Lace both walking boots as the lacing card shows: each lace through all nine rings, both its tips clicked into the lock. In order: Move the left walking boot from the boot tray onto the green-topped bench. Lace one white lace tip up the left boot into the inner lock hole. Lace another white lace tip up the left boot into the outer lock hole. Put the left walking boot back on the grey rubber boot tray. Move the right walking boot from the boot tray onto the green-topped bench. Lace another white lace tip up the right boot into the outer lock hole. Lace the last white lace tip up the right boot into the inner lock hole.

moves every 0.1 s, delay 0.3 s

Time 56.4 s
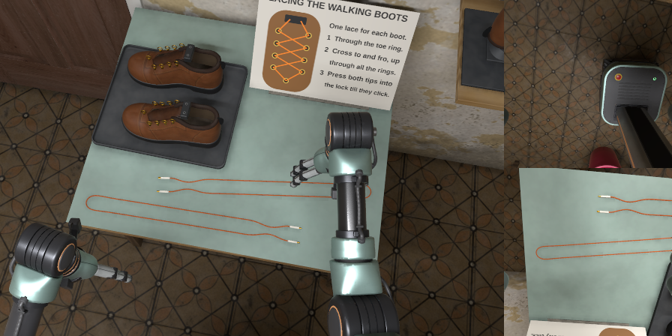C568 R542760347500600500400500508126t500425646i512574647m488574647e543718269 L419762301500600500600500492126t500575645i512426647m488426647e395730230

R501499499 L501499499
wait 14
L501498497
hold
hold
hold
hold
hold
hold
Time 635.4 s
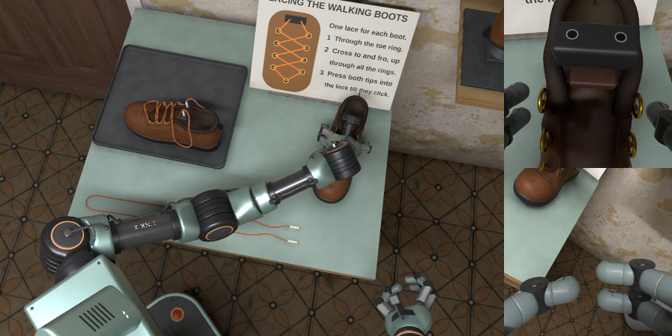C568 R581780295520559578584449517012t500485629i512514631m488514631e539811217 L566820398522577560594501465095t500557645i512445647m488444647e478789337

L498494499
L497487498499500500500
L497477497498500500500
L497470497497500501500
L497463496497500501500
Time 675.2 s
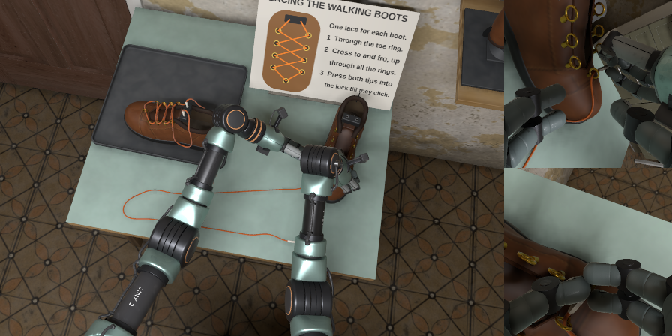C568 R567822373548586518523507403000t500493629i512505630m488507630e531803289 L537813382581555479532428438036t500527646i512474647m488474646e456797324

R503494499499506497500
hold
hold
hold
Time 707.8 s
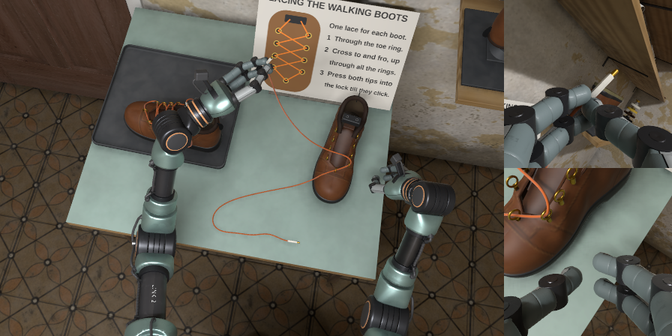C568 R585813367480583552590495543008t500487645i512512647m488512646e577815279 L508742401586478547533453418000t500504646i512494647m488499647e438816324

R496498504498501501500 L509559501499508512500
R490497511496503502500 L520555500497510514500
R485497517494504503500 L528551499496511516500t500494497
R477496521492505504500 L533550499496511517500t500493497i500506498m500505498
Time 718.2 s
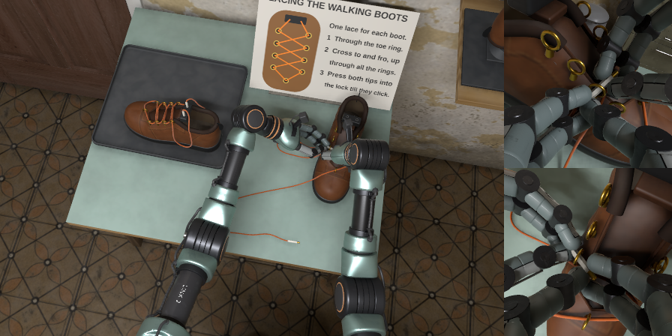C568 R558818386486590541598507518000t500493645i512508646m488502645e559796289 L550821392584553489500479402000t500502646i512495647m488498647e474805325

hold
Li500506498
hold
hold
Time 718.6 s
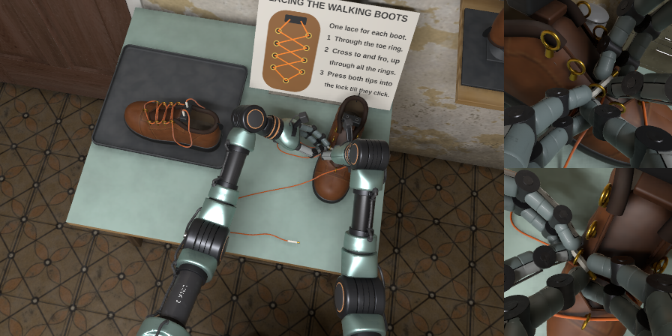C568 R558818386486590541598507518000t500493645i512508646m488502645e559796289 L550821392584553489500479402000t500502646i512495647m488498647e474805325

Lt500493497
hold
hold
Lt500494497i500505498
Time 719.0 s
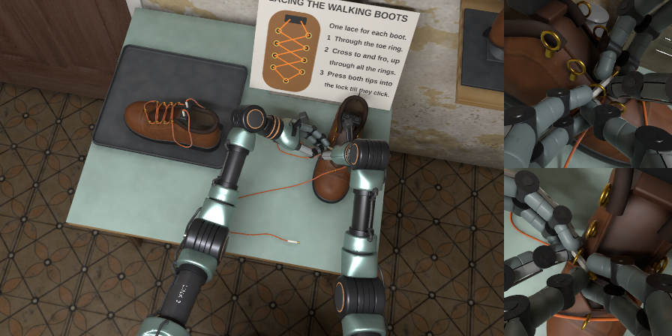C568 R558818386486590541598507518000t500493645i512507646m488502645e559796289 L550821392584553489500479402000t500502646i512495647m488498647e474805325

Lt500495498i500504499m500504498
hold
hold
Lt500496498i500503498m500504498
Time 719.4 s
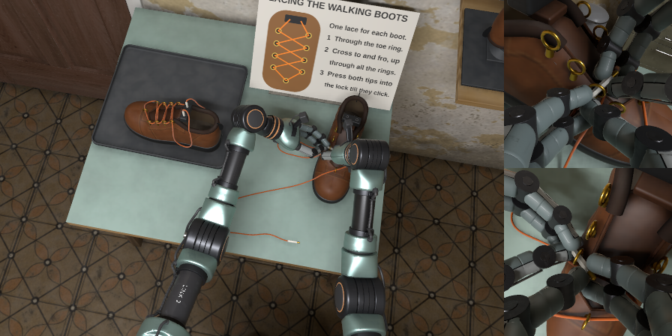C568 R558818386486590541598507518000t500493645i512507646m488502645e559796289 L550821392584553489500479402000t500502646i512495647m488498647e474805325

Lt500500499i500500499m500500499
Lt500506499i500496499m500495499
Lt500509500i500495500m500493500
Lt500509500i500494500m500493500
Lt500506500
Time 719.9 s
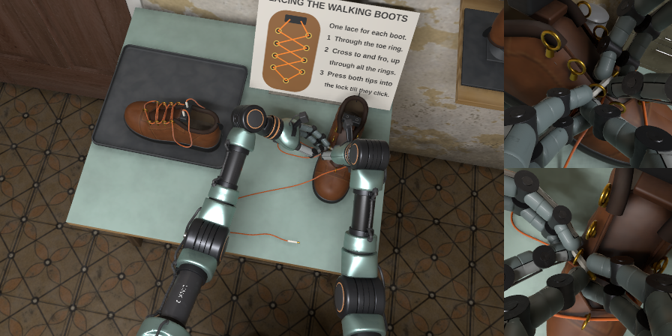C568 R558818386486590541598507518000t500493645i512507646m488502645e559796289 L550821392584553489501479402000t500503646i512495647m488497647e474805325

Li500498500
Lt500501500
L499498499t500499500
R502498497 L496497499i500501500
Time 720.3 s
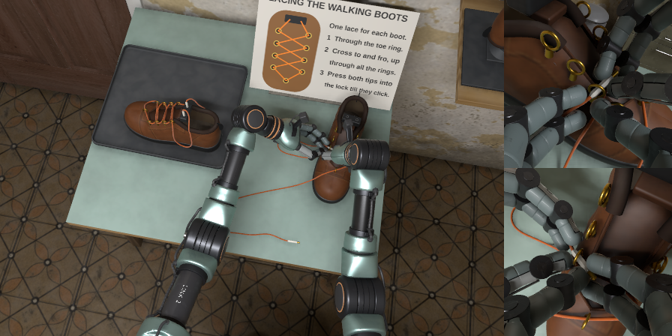C568 R558818386486590541598507518000t500493645i512507646m488502645e559796289 L550821392584553489500479402004t500511645i512490646m488491647e474805325

R504496495 L492496500
R506494494 L487494501
R507493494 L485493502t500507500i500493500m500493500
R506494494 L487493501t500516500i500484500m500484500
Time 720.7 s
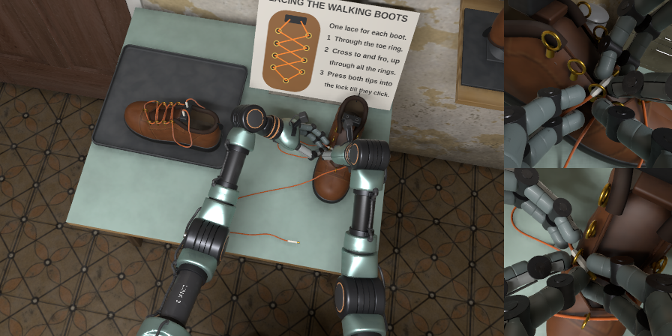C568 R559818386486590541598507518000t500493645i512507646m488502645e559797289 L549821393584553489501479402004t500511645i512490646m488490647e473805325

R505495495 L491495500
L495497499
R501498498
L499498499
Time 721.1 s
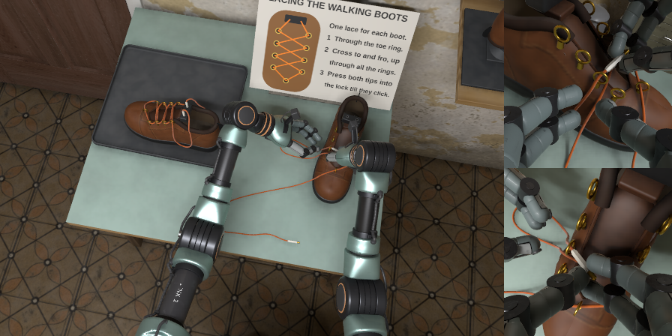C568 R561815384486590541598507518000t500493645i512507646m488502645e560798289 L544818394584553489501479402023t500521645i512481646m488481647e470805327

hold
hold
hold
hold
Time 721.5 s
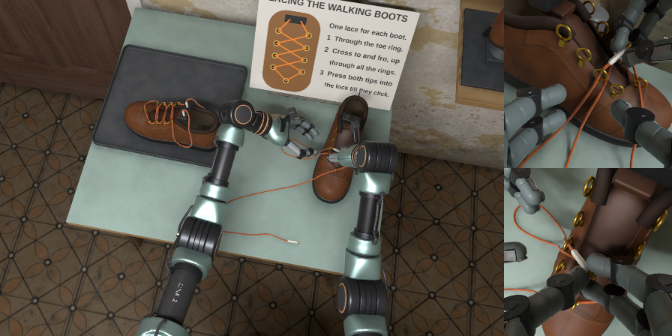C568 R561815384486590541598507518000t500493645i512507646m488502645e561797289 L543818394584553489500479402036t500527645i512474646m488474647e470805327

R501497498 L502496498503500501500
R503495497 L503493497506501502500
R505492495501500502500 L506488495511502503500
R507490494502500504500 L507485494515502504500
R508490496503498510500 L509483493518502504500
R508491498505496516500 L509482494520502505500
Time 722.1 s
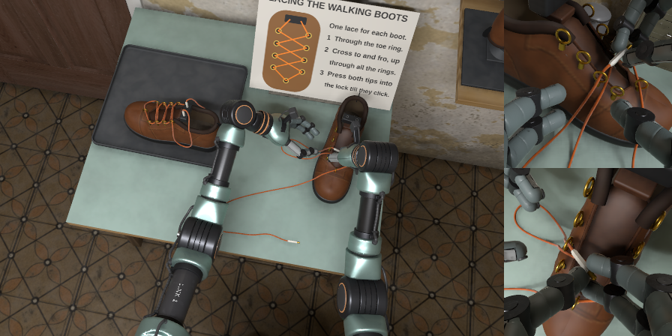C568 R562814383486590541598507518000t500493645i512507646m488502645e561798289 L544817394583555491500485401036t500527645i512474647m488474647e471806326

R508494500508495522500 L510483494519502505500
R507496501509494525500 L510483494519503505500
R506498501508495522500 L510488494515502504500
R503498500506496517500 L511493495511502503500
